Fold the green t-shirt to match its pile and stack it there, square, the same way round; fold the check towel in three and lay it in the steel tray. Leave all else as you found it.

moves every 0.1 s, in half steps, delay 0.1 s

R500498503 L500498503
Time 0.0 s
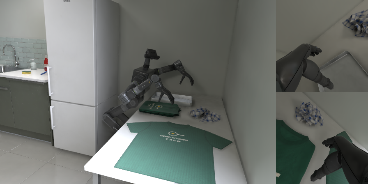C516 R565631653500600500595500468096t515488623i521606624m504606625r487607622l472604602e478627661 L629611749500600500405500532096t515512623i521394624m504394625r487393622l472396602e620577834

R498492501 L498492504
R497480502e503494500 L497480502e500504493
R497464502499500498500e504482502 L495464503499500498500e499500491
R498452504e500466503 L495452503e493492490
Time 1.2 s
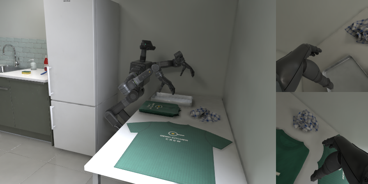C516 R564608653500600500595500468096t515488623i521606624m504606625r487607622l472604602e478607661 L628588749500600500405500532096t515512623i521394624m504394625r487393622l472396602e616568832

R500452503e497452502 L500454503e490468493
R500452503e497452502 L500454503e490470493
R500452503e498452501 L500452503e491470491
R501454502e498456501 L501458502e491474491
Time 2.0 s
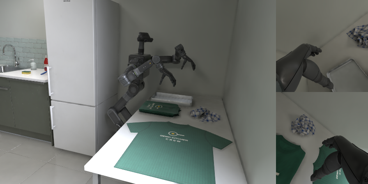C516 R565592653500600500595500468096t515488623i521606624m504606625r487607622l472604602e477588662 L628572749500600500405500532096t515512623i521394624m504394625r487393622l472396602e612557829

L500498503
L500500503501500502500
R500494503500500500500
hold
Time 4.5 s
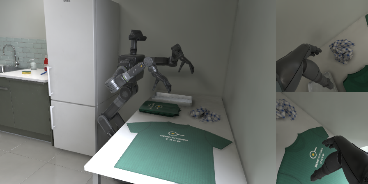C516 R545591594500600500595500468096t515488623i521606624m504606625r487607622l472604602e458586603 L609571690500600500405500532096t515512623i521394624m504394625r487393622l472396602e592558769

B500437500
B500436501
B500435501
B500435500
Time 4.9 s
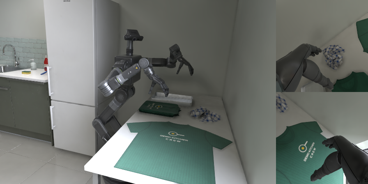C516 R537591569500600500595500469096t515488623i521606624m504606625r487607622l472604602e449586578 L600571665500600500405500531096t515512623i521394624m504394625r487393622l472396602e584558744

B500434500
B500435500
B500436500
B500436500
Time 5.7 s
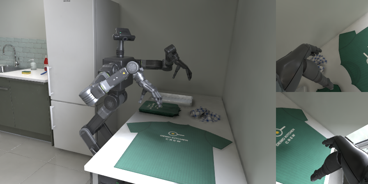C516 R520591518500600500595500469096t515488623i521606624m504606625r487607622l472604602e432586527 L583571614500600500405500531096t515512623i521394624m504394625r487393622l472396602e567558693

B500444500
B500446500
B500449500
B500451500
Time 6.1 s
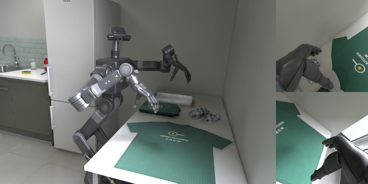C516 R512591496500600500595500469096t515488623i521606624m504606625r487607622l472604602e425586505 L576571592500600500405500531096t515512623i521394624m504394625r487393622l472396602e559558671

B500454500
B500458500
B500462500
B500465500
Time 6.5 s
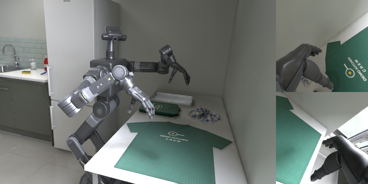C516 R506591477500600500595500469096t515488623i521606624m504606625r487607622l472604602e419586486 L570571573500600500405500531096t515512623i521394624m504394625r487393622l472396602e553558652

B500469500
B500472500
B500476500
B500481500
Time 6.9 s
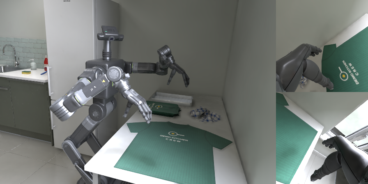C516 R502591465500600500595500469096t515488623i521606624m504606625r487607622l472604602e415586474 L566571561500600500405500531096t515512623i521394624m504394625r487393622l472396602e549558640

B500485500
B500489500
B500493500
hold
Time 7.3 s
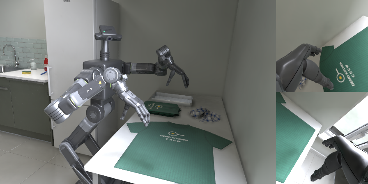C516 R500591458500600500595500469096t515488623i521606624m504606625r487607622l472604602e413586467 L564571554500600500405500531096t515512623i521394624m504394625r487393622l472396602e547558633

hold
hold
R500508507t500503501i500497501m500497500r500497500l500498501 L493508522t500497501i500503501m500503500r500503500l500502501e503496522
R501520509t500508501i500492501m500491500r500491500l500494503 L489518540t500492501i500508501m500509500r500509500l500506503e507492547
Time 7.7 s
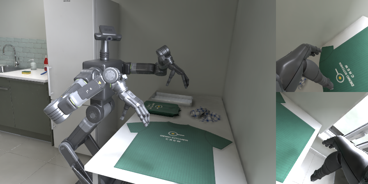C516 R500591458500600500595500469096t515488623i521606624m504606625r487607622l472604602e412586467 L563571554500600500405500531096t515512623i521394624m504394625r487393622l472396602e547558633

R502530513t500512501i500489501m500488500r500488500l500492504 L486526559t500488501i500511501m500512500r500512500l500508504e508488570
R503532515t500512500i500488500m500488500r500488500 L484532568t500488500i500512500m500512500r500512500e505486580
R504540517t500511500i500489500m500488500r500488500l501495502 L485540575t500489500i500511500m500512500r500512500l500504502e502490585
R504540517t500511500i500489500m500489500r500489500l501493503 L483542576t500489500i500511500m500511500r500511500l501507503e498504583
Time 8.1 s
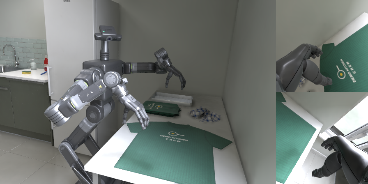C516 R500597459500600500595500469079t515500624i521594626m504594625r488594622l472597606e412591468 L561577563500600500405500531079t515500624i521406626m504406625r488405622l472403606e548556645

R503548518t500512500i500495500m500497500r500494500l500491503 L483550579t500488500i500505500m500503500r500506500l501509503
R503550518t500502500i500499500m500499500r500499500l500492502 L481556580t500498500i500501500m500501500r500501500
R504554517t500503500i500498500m500498500r500499500 L482562582t500497500i500502500m500502500r500502500l500505501
R504554517t501516498i500490499m500493499 L484566580t501484498i500510499m500507499
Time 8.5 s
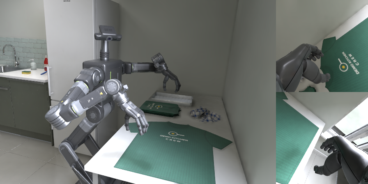C516 R501606462500600500595500469059t515512624i521585626m504586625r488585622l472587609e411597471 L558586578500600500405500531059t515488624i521415626m504414625r488415622l473412609e547560662

R504556517t499500500i500498500m500498500 L484570578t499500500i500502500m500502500r500502500
R504560517t500496500m500499500r500499500 L485574575t500504500m500501500
R504560517 L484578570
R503560515 L486580566t500504500
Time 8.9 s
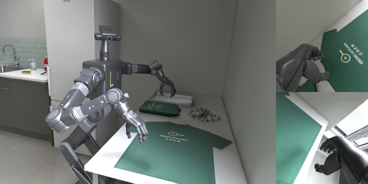C516 R502617465500600500595500469052t515515624i521581625m504583625r488584622l473586609e409603475 L555600594500600500405500531052t515485624i521419625m504417625r488417622l473414610e542569679

R503562515 L489582560
R505560514 L490582554
R505560514 L491584546
R504558509 L492584540
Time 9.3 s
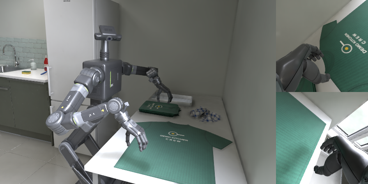C516 R503630468500600500595500469057t515511624i521583626m504583625r488584622l473586609e407609480 L552616605500600500405500531056t515489624i521417626m504417625r488417622l473414610e534576692

R503556508 L494582533
R503554508 L495580528
R503552508 L497580524
R503550508 L498578521
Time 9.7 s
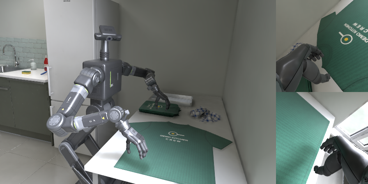C516 R503640469500600500595500469057t515511624i521583626m504583625r488584622l473586609e405613484 L551631612500600500405500532057t515489624i521417626m504417625r488417622l473414610e527582700

R502542506 L499572516
R501538504 L499566513
R502534503 L499560508
R502530503 L499550506e494514502
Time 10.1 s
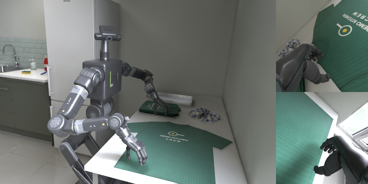C516 R504650471500600500595500469057t515511624i521583626m504583625r488584622l473586609e404617488 L550647616500600500405500531057t515489624i521417626m504417625r488417622l473414610e523587702

R501518502 L500530503e499506498
hold
hold
L500500500
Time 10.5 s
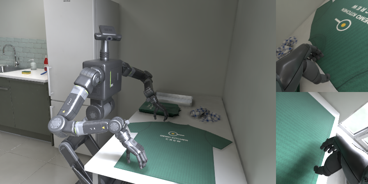C516 R504654471500600500595500469057t515511624i521583626m504583625r488584622l473586609e404618489 L550654616500600500405500531057t515489624i521417626m504417625r488417622l473414610e522589702

hold
hold
hold
R503496500
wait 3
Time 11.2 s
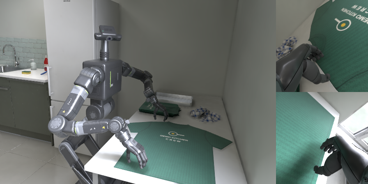C516 R504654471500600500595500469057t515511624i521583626m504583625r488584622l473586609e404618489 L550654616500600500405500531057t515489624i521417626m504417625r488417622l473414610e522589702

R500504500 L503504500
R500510500 L502508499
R500516500 L502514499
R502520499 L502518499499502498500
R502522499 L502520499
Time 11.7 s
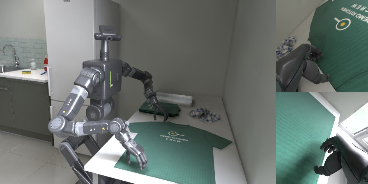C516 R504656471500600500595500469057t515511624i521583626m504583625r488584622l473586609e404618490 L550656616500600500405500532057t515489624i521417626m504417625r488417622l473414610e522590701

R500520500 L502520499
R500516500498502501500 L502516499
R499514498 L502512499
L500508500
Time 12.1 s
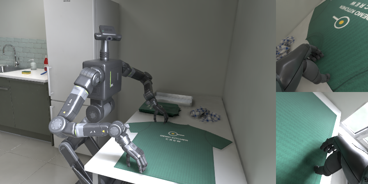C516 R504660471500600500595500468057t515511624i521583626m504583625r488584622l473586609e404619491 L550660616500600500405501532057t515489624i521417626m504418625r488417622l473414610e522592701

R500506500m500501500 Lm500499500
R500506500501500502500
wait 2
Rt500505500i500495500m500496500r500495500l500495500 Lt500495500i500505500m500504500r500505500l500503500
hold
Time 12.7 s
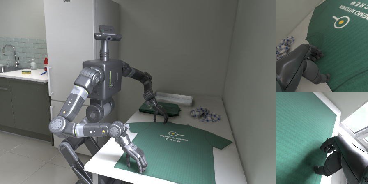C516 R504660471500600500595500468057t515511624i521583626m504583625r488584622l473586609e405620491 L550660616501600499405501532057t515489624i521417625m504417625r488417622l473414610e522592701

Rt500505500m500495500r500495500l500496500 Lm500505500r500505500l500503499
Rt500505500i500495500m500496500r500495500l500496500 Lt500495500i500505500m500504500r500505500l500503499
Ri500495500m500496500r500495500l500496500 L501504502i500505500m500504500r500505500l500504500
Rt500504500i500495500m500496500r500495500l500496500 Lt500496500i500505500m500504500r500505500l500506500
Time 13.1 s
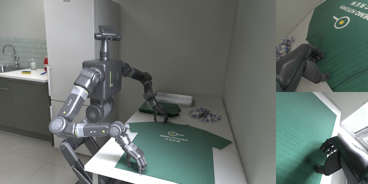C516 R504660471500600500595500468049t515514624i521579626m504578625r488578622l472580609e405620491 L550660616501600499405501532049t515485624i521421626m504422625r488423622l473419609e522592701

Rt500504500i500495500m500496500r500495500l500496500 Lt500496500i500505500m500504501r500505500l500506500
Rt500504500i500494500m500496500r500495500l500496500 Lt500496500i500506500m500504501r500505500l500505500
Rt500505500i500494500m500496500r500495500l500496500 Lt500496500i500506500m500505500r500505500l500505500
Rt500505500i500494500m500496501r500495500l500496500 Lt500496500i500506500m500505500r500505500l500505500
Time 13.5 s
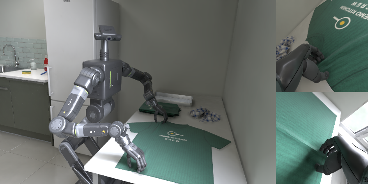C516 R504660471500600500595500468041t515517624i521574626m504573625r488571622l472575609e405620491 L551660615501600499405501532040t515482624i521426626m504427625r488429622l473426609e522592701

Rt500505500i500494500m500496501r500495500l500495500 Lt500495500i500506500m500505500r500505500l500505500
Rt500505500i500494500m500496500r500495500l500495500 Lt500495500i500506500m500505500r500505500l500505500
Rt500505500i500493500m500495500r500495500l500495500 Lt500495500i500507500m500505500r500505500l500505500
Rt500505500i500493500m500495500r500495500l500495500 Lt500495500i500507500m500505500r500505500l500505500
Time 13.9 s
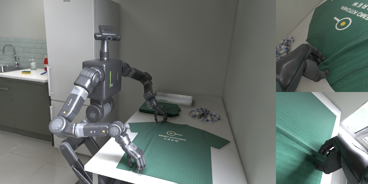C516 R504660471500600500595500468032t515521624i521568626m504569626r488566622l472570609e405620491 L551660615501600499405501532031t515478624i521432626m504432625r488435622l472431609e522592701

Rt500505500i500493499m500495500r500495500l500495500 Lt500495500i500507500m500505500r500505500l500505500
Rt500505500i500493499m500495500r500495500l500494500 Lt500494500i500507499m500505500r500505500l500505500
Rt500506500i500493500m500495500r500495500l500494500 Lt500494500i500508499m500505500r500505500l500505500
Rt500506500i500495500m500495500r500494500l500494500 Lt500494500i500507500m500505500r500505500l500505500
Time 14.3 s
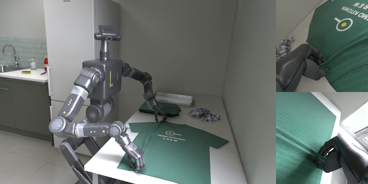C516 R504660471500600500595500468020t515526625i521560625m504562625r488559622l472563609e405620491 L551660615501600499405501532018t515472625i521440626m504439625r488442622l472438609e522592701

Rt500506500i500494500m500495500r500494500l500494500 Lt500494500i500506500m500505500r500505500l500505500
Rt500507499i500493499m500495500r500494500l501494500 Lt500493499i500507499m500505500r500506500l500505500
Rt500507499i500493499m500495500r500494500l501494500 Lt499493499i500508498m500505500r500506500l500505500
Rt500507500i500493499m500495500l500494500 Lt499492499i500507498m500506499r500505500l500505500
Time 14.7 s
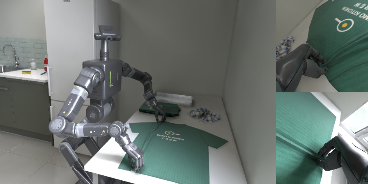C516 R504660471500600500595500468008t515531625i521554626m504556625r488552622l472555610e405620491 L551660615501600499405501532007t516467625i521446626m504444626r488448622l472444609e522592701

Rt500502500i500494499m500495500 Lt499497499i500503499m500506499l501505500
Ri499499499m500495500r500498499 Li499502499m500506499
Rt500506499i499497499m500499500 L501506502m500506499
Rt501521494i498489496m500497498 Lt501480494i499509496m500504497l500501500
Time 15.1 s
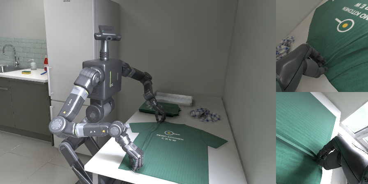C516 R504660471500600500595500468004t515532625i522551626m504551626r488548622l472549610e405620491 L551660615501600499405501532004t516467625i521448626m504448626r488452622l473450609e522592701

Rt503535485i498481492m500493495 Lt503466486i498517493m501507495
Rt506544476i497475487m501489493 Lt505456477i498523489m501510493
Lm501511494
Ri497475487 Li494521489
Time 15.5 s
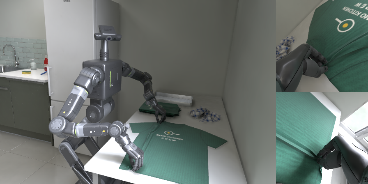C516 R504660471500600500595500468000t515536625i521551626m504550625r487547621l472549610e405620491 L551660616501600499405501532001t517465625i525449626m504448625r487452622l472451609e522592701

Rt505542477 Lt505458477i496523488m502512494
Li497524488
hold
hold
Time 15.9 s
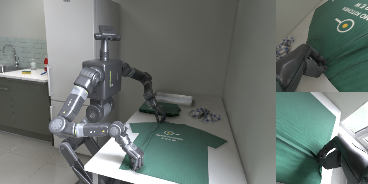C516 R504660471500600500595500468000t516536625i522552626m507551625r487547621l472549610e405620491 L550660615501600499405501532001t516464625i522449626m506448626r487452622l472451609e522592701

hold
R504496499 L506494501
R508484497 L510482500
R514470495 L516470498
R517462493 L519464496
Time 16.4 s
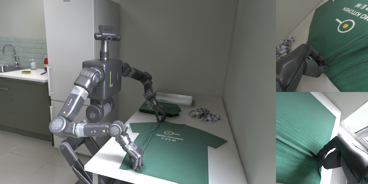C516 R504659471500600500595500468000t516536625i522552626m507551625r487547621l472549610e405619490 L551659615500600500405501532001t516464625i522448626m506448626r488453622l472451609e522591701

R520456493 L521458495
R521456492 L523456494
R526452491499500498500 L527452493
R527452490 L529452492499500498500e514478495
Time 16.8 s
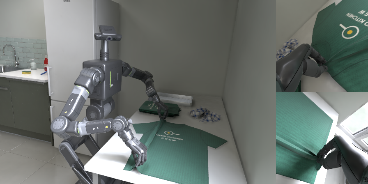C516 R508651469500600500595500468000t516536625i522552626m507551625r487547621l472549610e409617487 L555651614501600500405501532001t516464625i522448626m506448626r488453622l472451609e524588701

R532448490500500497500 L533450491e515476494
R535448487500500497500 L535450490500500497500e517478490
R538448488499500496500 L539448489499500496500
R540448487 L541448488
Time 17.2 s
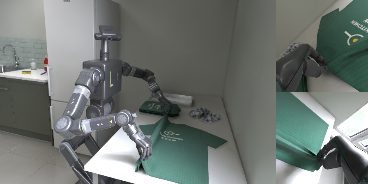C516 R514642467501600500595499468000t516536625i522552626m507551625r487547621l472549610e416615482 L561642612502600499405502532001t516464625i522448626m506448626r488453622l472451609e527584699

R541446485498500497500 L543448489498500497500
R544446486 L544448486
R545446487 L545446487498500497500
R544446486499500496500 L544446486
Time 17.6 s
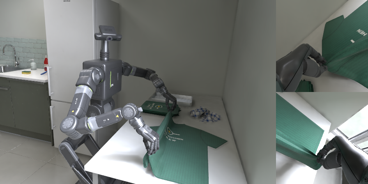C516 R522632464503600498595497468000t516536625i522552626m507551625r487547621l472549610e425612478 L570632610504600498405504532001t516464625i522448626m506448626r488453622l472451609e530581697

R544446486 L545448487499500496500
R544448486499500496500 L544448486499500496500
R544448486498500494500 L545448487498500494500e518478480
R544450486 L542450487
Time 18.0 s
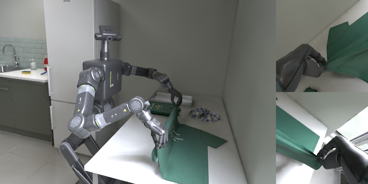C516 R531621461505600498594494468000t516536625i522552626m507551625r487547621l472549610e436609476 L579621607506600498406506532001t516464625i522448626m506448626r488453622l472451609e533578693

R542452487497498495500 L542452487499500496500
R542452487 L541454488499500496500
R539456489499500496500 L541456488498500494500
R539456489499500496500 L539458489
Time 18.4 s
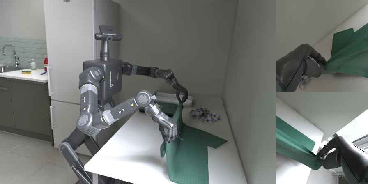C516 R540612458508600497595491468000t516537625i522552626m508551625r487547621l472549610e446605475 L587612604509600497406509532001t516464625i522448626m506448626r488453622l472451609e536574689

R536460489498500494500 L536460489498500497500
R533462488 L533464491499500496500
R530466491498500497500 L530466491
R529470492498500497500 L529470492498500497500
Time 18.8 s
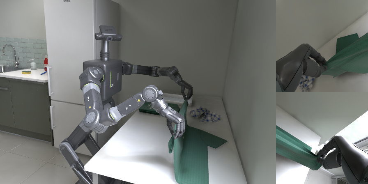C516 R547606455510599496594489468000t516537625i522552626m508551625r487547621l472549610e455601475 L594606601511599496406511532001t516464625i522448626m506448626r488453622l472451609e539572685

R524474493 L527472493498500497500
R521476495 L521478495
R512484499500500497500 L512486499
hold
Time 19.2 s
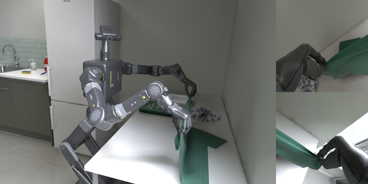C516 R554600453512599496594487469000t516537625i522552626m508551625r487547621l472549610e461598475 L601600599513599495406514532001t516464625i522448626m506448626r488453622l472451609e541570682

hold
R497496500
hold
L498498501
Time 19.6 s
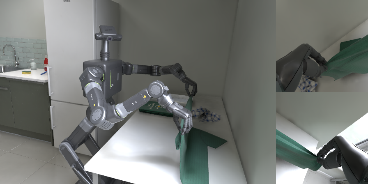C516 R554599453513599496594486468000t516537625i522552626m508551625r487547621l472549610e461597475 L601599599513599495406514532001t516464625i522448626m506448626r488453622l472451609e541570681

hold
hold
R495496503 L497496502
hold
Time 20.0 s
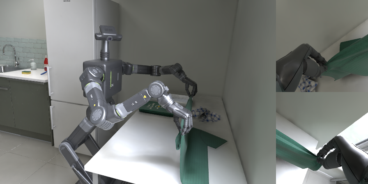C516 R554599453513599496594486468000t516537625i522552626m508551625r487547621l472549610e462597475 L602599599513599495406514532001t516464625i522448626m506448626r488453622l472451609e541570681

hold
hold
R498498501
hold
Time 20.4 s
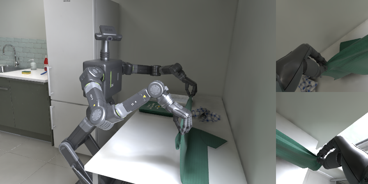C516 R554599453513599496594486468000t516537625i522552626m508551625r487547621l472549610e461597475 L601599599513599495406514532001t516464625i522448626m506448626r488453622l472451609e541570681

hold
hold
hold
hold
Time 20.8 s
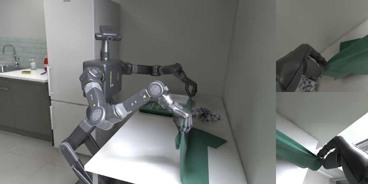C516 R554599453513599496594486468000t516537625i522552626m508551625r487547621l472549610e461597475 L601599599513599495406514532001t516464625i522448626m506448626r488453622l472451609e541570681

hold
hold
hold
hold
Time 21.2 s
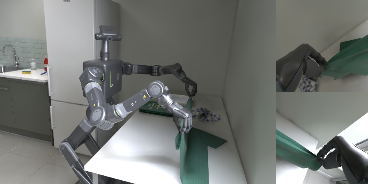C516 R554599453513599496594486468000t516537625i522552626m508551625r487547621l472549610e461597475 L601599599513599495406514532001t516464625i522448626m506448626r488453622l472451609e541570681

hold
hold
hold
hold
R497506502 L497506502499500498500
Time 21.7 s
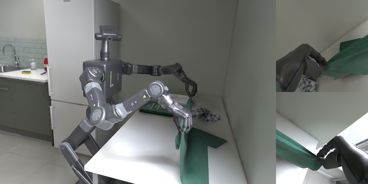C516 R554599453513599496594486468000t516537625i522552626m508551625r487547621l472549610e461597475 L601599599513599495406514532001t516464625i522448626m506448626r488453622l472451609e541570681

R492516503499500498500 L493516505
R491526504498500497500 L489526505499500496500e494508512
R488526504 L489528505
R485526506499500496500 L486526505499500496500
